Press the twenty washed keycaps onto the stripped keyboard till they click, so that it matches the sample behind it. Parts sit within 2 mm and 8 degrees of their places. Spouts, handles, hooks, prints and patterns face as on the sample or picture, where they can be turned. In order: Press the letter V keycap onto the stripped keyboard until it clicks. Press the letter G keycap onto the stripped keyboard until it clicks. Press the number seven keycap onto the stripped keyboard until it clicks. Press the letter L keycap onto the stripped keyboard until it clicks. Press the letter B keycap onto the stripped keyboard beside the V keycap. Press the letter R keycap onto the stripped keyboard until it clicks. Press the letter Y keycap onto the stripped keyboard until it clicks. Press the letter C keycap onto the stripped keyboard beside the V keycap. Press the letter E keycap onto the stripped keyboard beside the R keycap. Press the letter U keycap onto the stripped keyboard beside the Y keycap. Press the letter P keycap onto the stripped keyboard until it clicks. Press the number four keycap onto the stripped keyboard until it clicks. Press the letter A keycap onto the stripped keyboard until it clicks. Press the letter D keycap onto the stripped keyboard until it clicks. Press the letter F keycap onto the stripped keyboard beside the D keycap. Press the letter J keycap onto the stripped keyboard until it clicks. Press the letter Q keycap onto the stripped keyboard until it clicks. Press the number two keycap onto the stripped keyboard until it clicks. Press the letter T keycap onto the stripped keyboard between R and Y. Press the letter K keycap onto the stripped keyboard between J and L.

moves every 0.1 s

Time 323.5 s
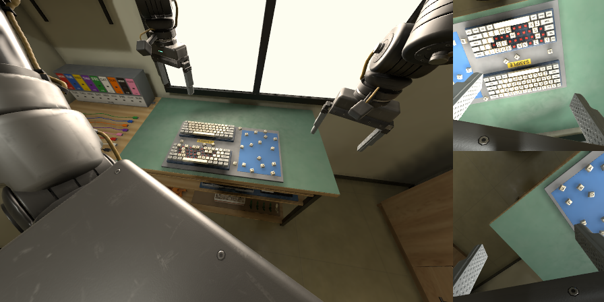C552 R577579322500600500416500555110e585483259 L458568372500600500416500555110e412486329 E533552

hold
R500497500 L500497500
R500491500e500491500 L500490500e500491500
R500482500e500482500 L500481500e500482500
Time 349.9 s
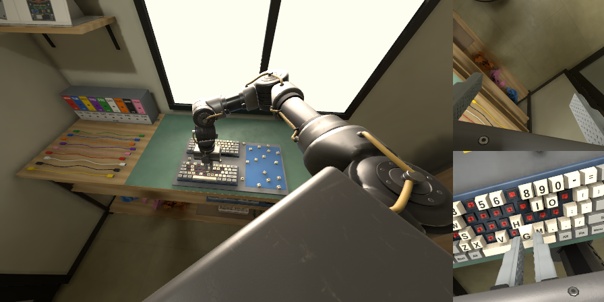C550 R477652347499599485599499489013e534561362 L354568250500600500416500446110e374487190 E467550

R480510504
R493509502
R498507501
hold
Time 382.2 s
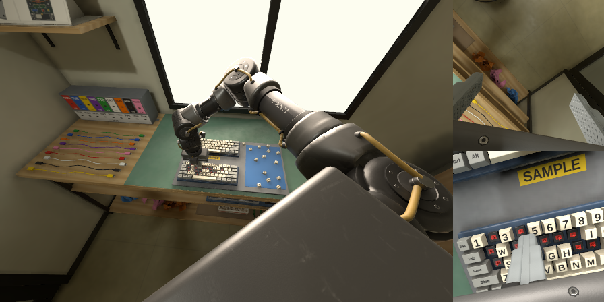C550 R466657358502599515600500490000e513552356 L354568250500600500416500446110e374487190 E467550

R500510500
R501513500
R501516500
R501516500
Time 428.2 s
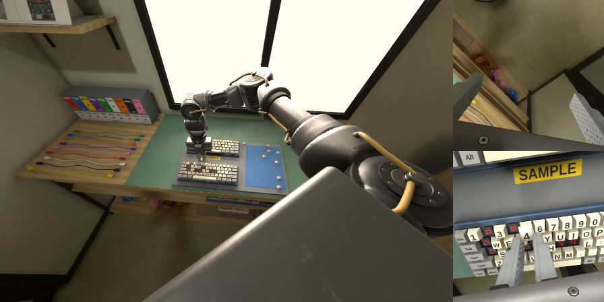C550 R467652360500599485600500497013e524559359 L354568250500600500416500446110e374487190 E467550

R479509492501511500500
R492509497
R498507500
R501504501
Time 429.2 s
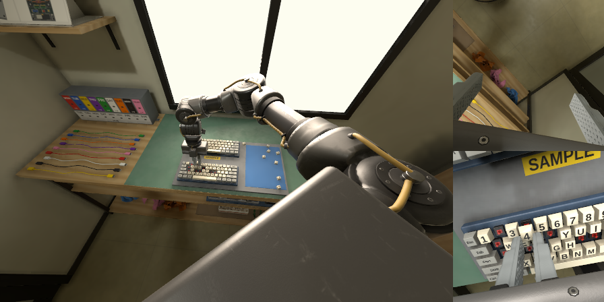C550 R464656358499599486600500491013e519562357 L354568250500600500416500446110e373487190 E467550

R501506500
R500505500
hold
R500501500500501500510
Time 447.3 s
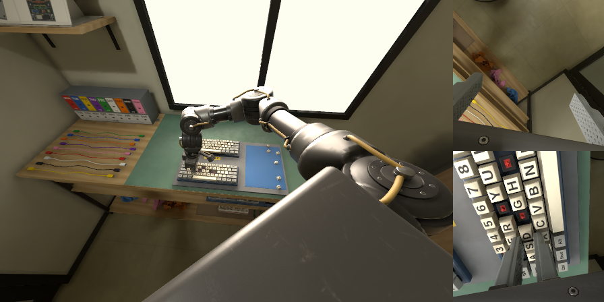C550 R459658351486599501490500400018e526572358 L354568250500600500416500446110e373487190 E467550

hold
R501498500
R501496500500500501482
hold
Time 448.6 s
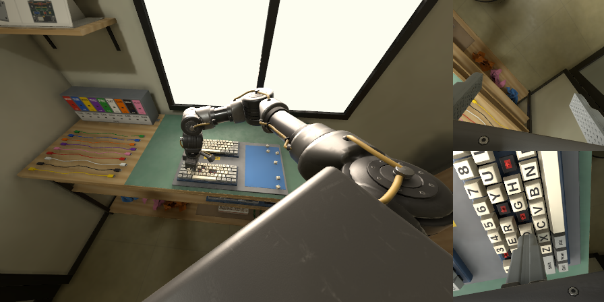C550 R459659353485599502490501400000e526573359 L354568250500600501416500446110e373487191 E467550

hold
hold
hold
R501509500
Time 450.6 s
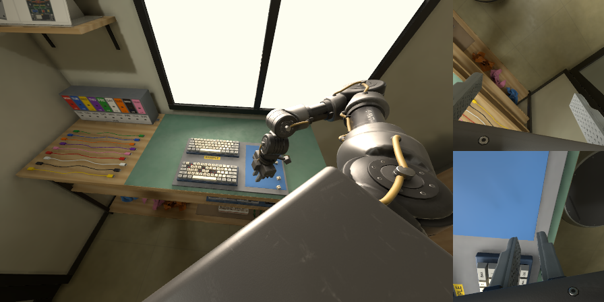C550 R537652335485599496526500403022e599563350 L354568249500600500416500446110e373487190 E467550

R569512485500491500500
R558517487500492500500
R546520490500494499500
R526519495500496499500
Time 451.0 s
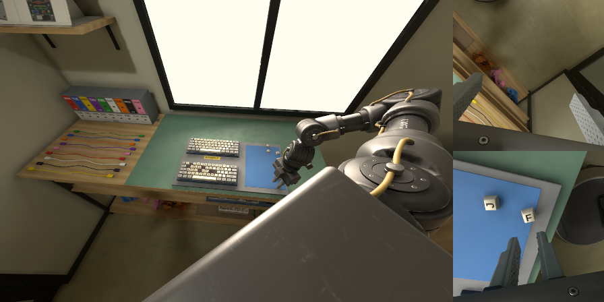C550 R558658331486599495535500406022e620560334 L354568250500600500416500446110e373487190 E467550

R512515498
R502508500
hold
hold
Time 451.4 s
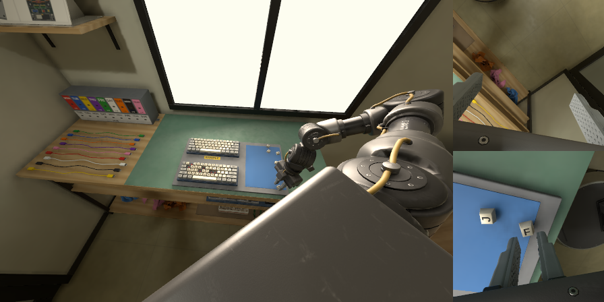C550 R560661330486599495536500407022e622560332 L354568250500600500416500446110e373487190 E467550

hold
R500505500
R500509500
R500508500
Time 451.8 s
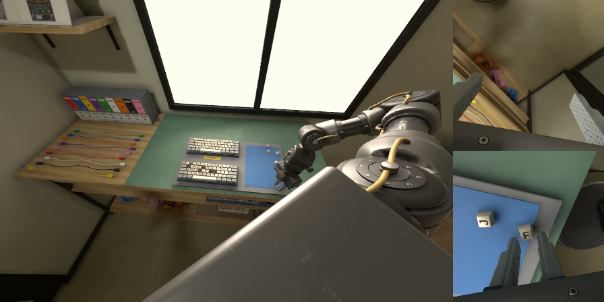C550 R560663330486599495536500407022e622561333 L354568250500600500416500446110e373487190 E467550

R499503500500500501487
hold
R500500500500500500500
R500500500
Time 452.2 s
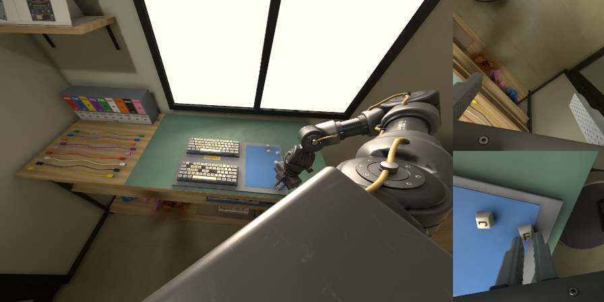C550 R560664330486599495536500407013e621561333 L354568250500600500416500446110e373487190 E467550

R499499500
R498493500
R495484501500498500490
R483475503500494500500
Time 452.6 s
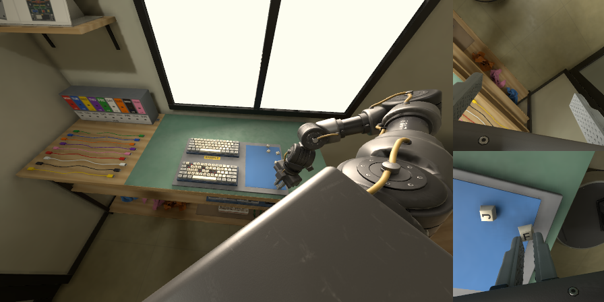C550 R559661330486599495537500407013e622561333 L354568249500600500416500446110e373487190 E467550

R468470506500489500500
R450475510500483500500
R439483513500480499500
R432489514500478499500e427506549
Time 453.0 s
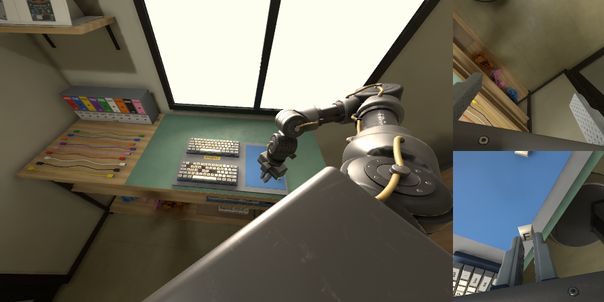C550 R538651334488599491558500418013e607562345 L354568250500600500416500446110e373487190 E467550

R430492514500477500500e422501543
R431495513500476500500e424501534
R431497512500476500500e425503526
R432500512500477500500e424494520
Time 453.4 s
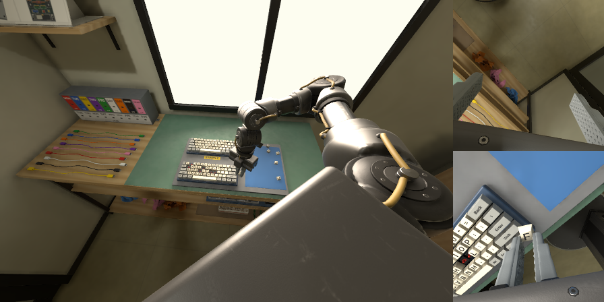C550 R515649339491599488579499438013e577563360 L354568250500600500416500446110e373487190 E467550

R432503513500477501500e424490514
R431504514500477501500
R432505514500477500500
R433506513501477500500
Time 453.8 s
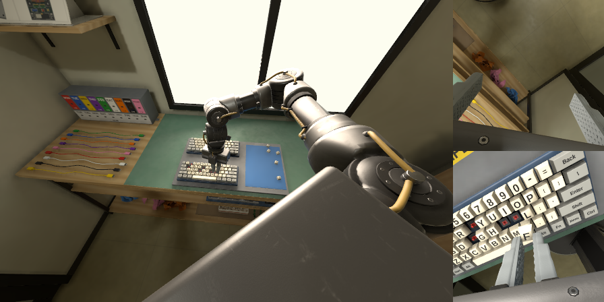C550 R484650345496599485595499469013e547560363 L354568250500600500416500446110e374487190 E467550

R438508512501479501500
R451510510501484501500
R468511507501489501500
R485509504
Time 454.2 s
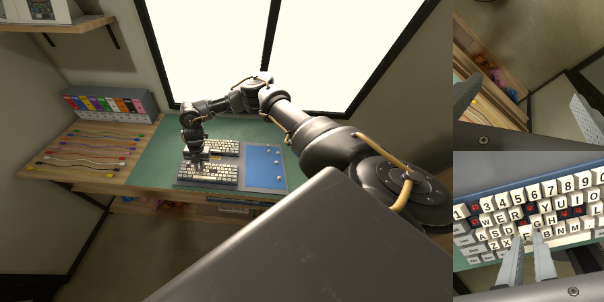C550 R468654348499599485599500489013e525562359 L354568250500600500416500446110e374487190 E467550

R496507502
R501504501500500500500
hold
hold
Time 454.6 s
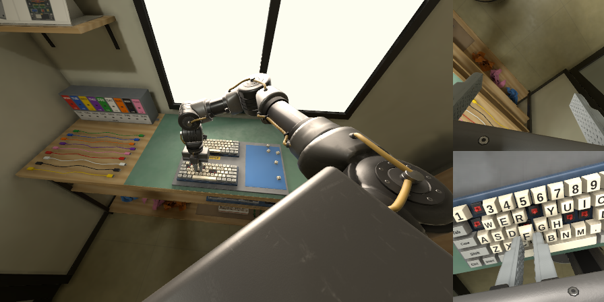C550 R466655349498599485600500490013e523563359 L354568250500600500416500446110e373487190 E467550

hold
R501502500
R501505500500500501500
R501506500
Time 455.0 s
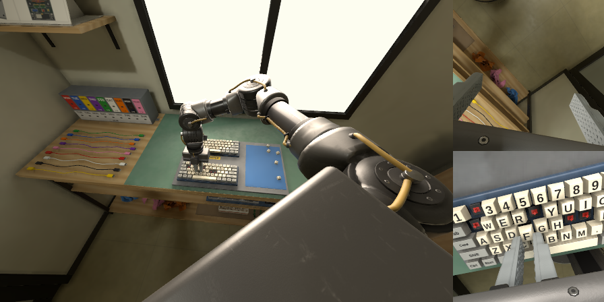C550 R466657349498599485600501490013e523563359 L354568250500600500416500446110e374487190 E467550

R500505500
R500503500
R500502500500500500510
R500500500500500500505
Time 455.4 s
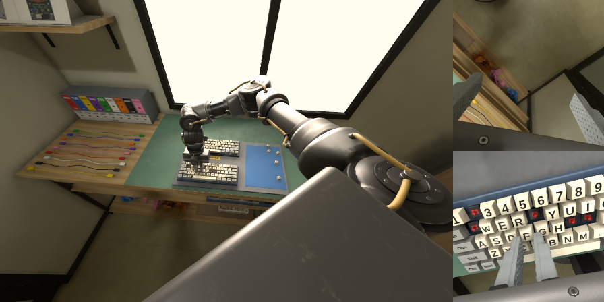C550 R467658349498599485600501490021e524564359 L354568250500600500416500446110e374487190 E467550

hold
hold
hold
R500498500
R500496500500500499482
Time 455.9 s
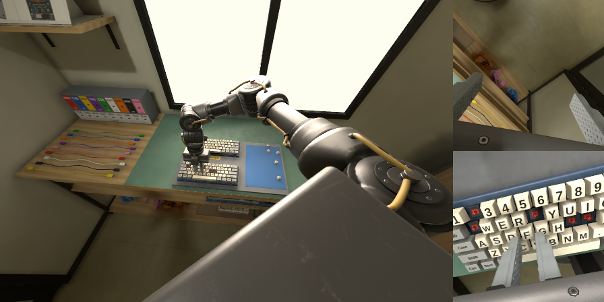C550 R466657349498599485600501490011e523564359 L354568250500600500416500446110e374487190 E467550

hold
hold
hold
R500501500
R500505500
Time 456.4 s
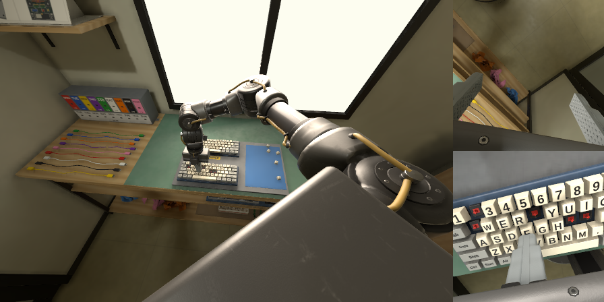C550 R466657349499599485600500490000e523564358 L354568250500600500416500446110e374487190 E467550

R500510500
R501513500
R501515500
R501516499
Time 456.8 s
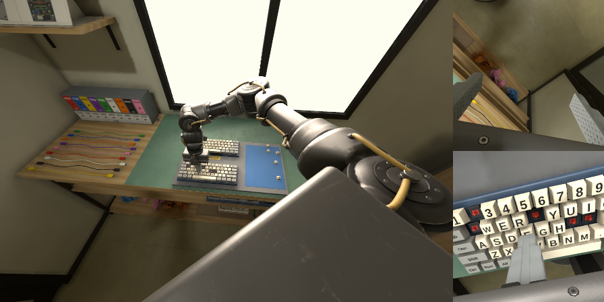C550 R466658350498599486600500490000e522565359 L354568250500600501416500446110e373487191 E467550

hold
hold
R501508500
R501501499499500500522
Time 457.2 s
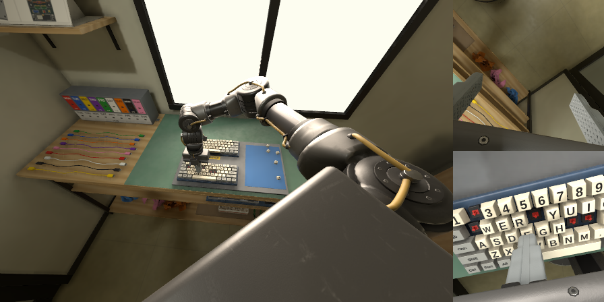C550 R466658349499599486600500490000e522565359 L354568250500600501416500446110e373487191 E467550

R502495499
R506488499499500500500
R518483498499499500500e517486507
R533483497500498500500
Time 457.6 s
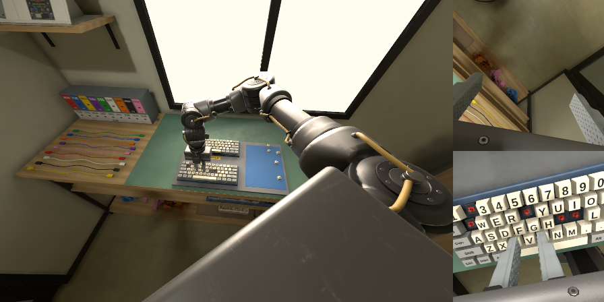C550 R469654348499599485600500491022e526562359 L354568249500600500416500446110e374487190 E467550

R551489496500497500500
R563493496500496500500
R570495495499495500500
R571494495499495500500
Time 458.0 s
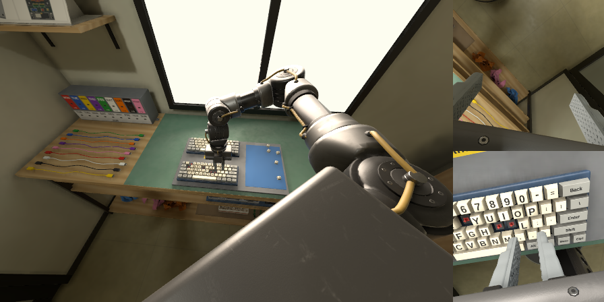C550 R491651347499599485600500496022e547559363 L354567249500600500416500446110e374487190 E467550

R570495494500496500500
R569497494500496500500e566493493
R569500494500495499500
R569502494499495499500
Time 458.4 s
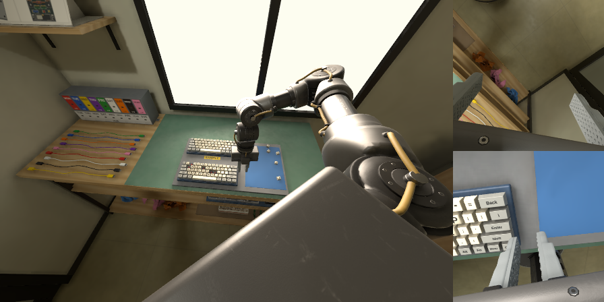C550 R522650344500599486600500503022e574557361 L354568250500600500416500446110e373487190 E467550

R570505494499496499500
R570506495500496500500
R570509495500495500500
R567511494500495500500
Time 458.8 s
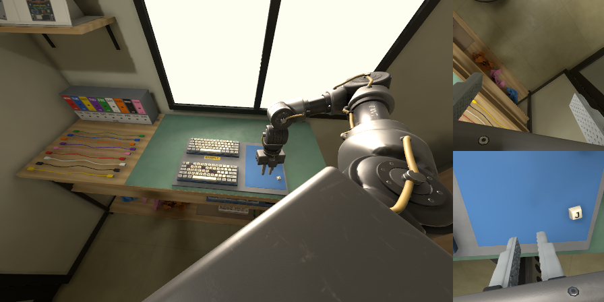C550 R549653342501599485600500509022e600558351 L354568250500600500416500446110e373487190 E467550

R557516495
R544520496500498499500
R526519499
R511514500500499500500
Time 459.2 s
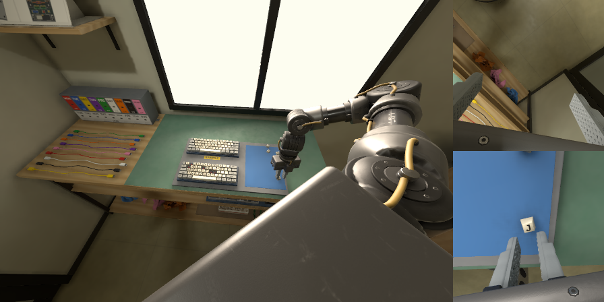C550 R565660341502599485599500512022e613559341 L354568250500600500416500446110e373487190 E467550

R503508500
hold
hold
hold
hold
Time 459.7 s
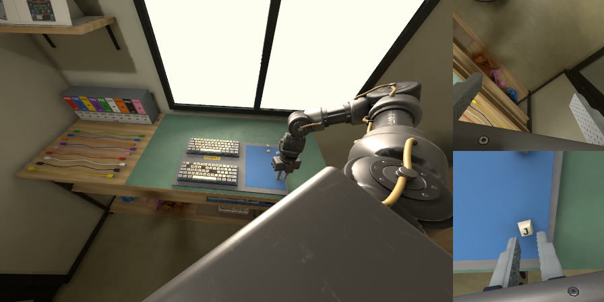C550 R565661341502599485599500512022e614559341 L354568250500600500416500446110e373487190 E467550

R499504500500499500500
R499508500
R500508499
R500504500500499500487
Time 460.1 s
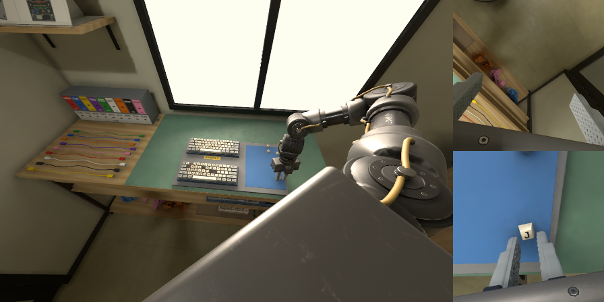C550 R565663341502599485599500513022e613560341 L354568250500600500416500446110e373487190 E467550

R500501500
R500500500500500500500
hold
R500498500
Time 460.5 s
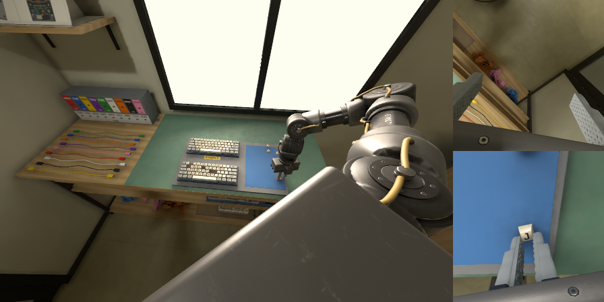C550 R565664341502599485599500513013e613561341 L354568250500600500416500446110e373487190 E467550

R499492500500501500500
R495485500
R482476501500502500490e492490508
R465470503500503500500
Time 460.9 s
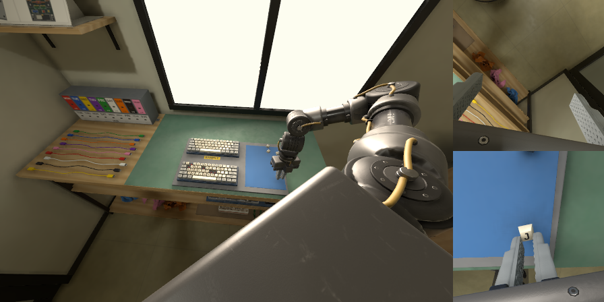C550 R564660341501599485599500512013e612559342 L354568250500600500416500446110e373487190 E467550

R447473505500504499500
R435481505500505499500
R429490505500505500500
R427493506500505500500e433498531
